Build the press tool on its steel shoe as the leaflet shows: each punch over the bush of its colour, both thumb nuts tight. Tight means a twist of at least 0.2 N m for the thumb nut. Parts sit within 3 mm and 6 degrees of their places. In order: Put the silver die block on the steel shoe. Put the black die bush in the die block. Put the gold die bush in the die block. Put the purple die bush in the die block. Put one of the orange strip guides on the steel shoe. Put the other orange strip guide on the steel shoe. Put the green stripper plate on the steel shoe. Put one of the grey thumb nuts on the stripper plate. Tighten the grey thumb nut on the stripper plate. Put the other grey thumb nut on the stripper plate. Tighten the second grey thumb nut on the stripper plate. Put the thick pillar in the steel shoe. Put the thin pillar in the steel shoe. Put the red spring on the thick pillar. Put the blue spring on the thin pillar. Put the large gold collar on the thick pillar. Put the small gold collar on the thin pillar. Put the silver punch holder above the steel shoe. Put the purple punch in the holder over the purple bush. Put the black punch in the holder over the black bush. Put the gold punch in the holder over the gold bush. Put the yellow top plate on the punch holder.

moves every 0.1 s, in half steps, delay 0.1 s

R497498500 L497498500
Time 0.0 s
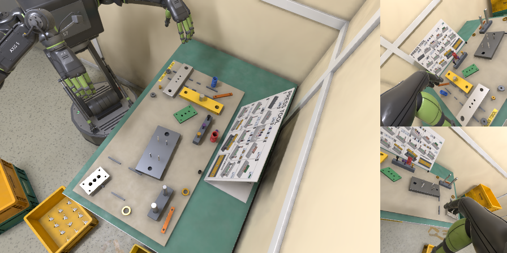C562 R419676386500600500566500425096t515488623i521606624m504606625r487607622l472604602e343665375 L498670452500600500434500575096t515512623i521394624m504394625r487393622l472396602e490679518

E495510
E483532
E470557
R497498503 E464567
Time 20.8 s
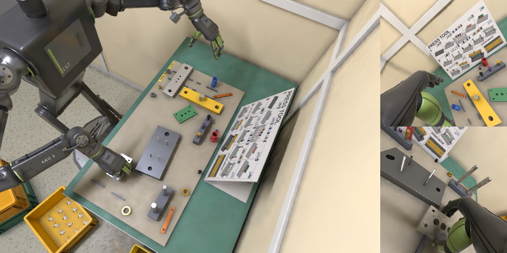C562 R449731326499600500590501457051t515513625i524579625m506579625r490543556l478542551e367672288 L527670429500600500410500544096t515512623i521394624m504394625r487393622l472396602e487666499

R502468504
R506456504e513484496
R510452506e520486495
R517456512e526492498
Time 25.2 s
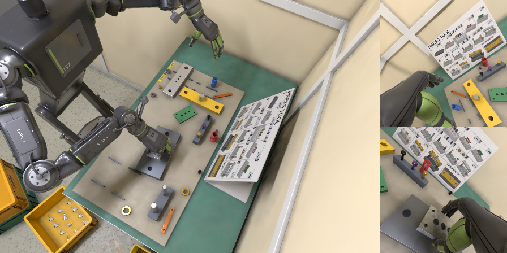C562 R486723346499600501594501466051t515513625i524579625m506579625r490543556l478542551e407678300 L527671429500600500410500544096t515512623i521394624m504394625r487393622l472396602e487666499

hold
hold
Rt503546485i499476495m500477493
hold
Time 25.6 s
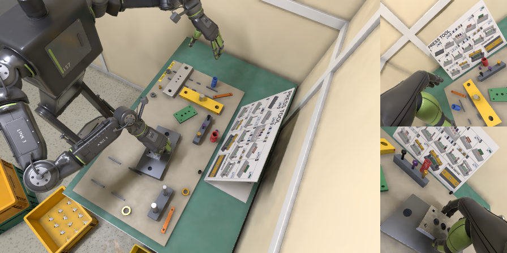C562 R486724346499600501594501466051t515513625i524579625m506579625r490543556l478542551e407679300 L527671429500600500410500544096t515512623i521394624m504394625r487393622l472396602e487666499

hold
R498498501
R498500501
R498504501
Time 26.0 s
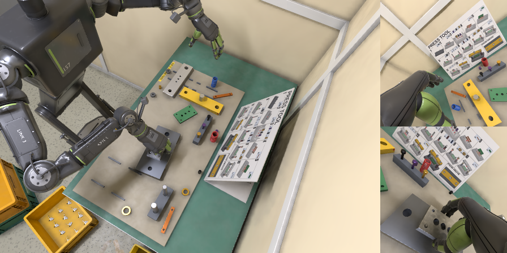C562 R486724346499600501594501466051t515513625i525579625m507579626r490543556l478542551e407679300 L527670429500600500410500544096t515512623i521394624m504394625r487393622l472396602e487666499

R498508501
R498510501
R498510501
R496510502
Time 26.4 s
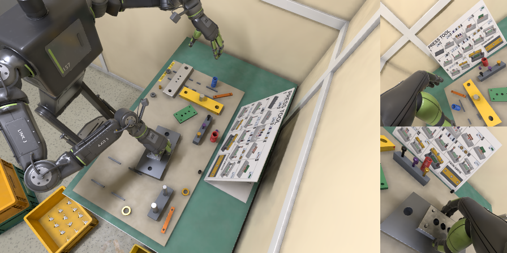C562 R486727346499600501594501466051t515513625i525579625m507579626r490543556l478542551e407680301 L527671429500600500410500544096t515512623i521394624m504394625r487393622l472396602e487666499

R496508502
R496506502
R496504502
hold
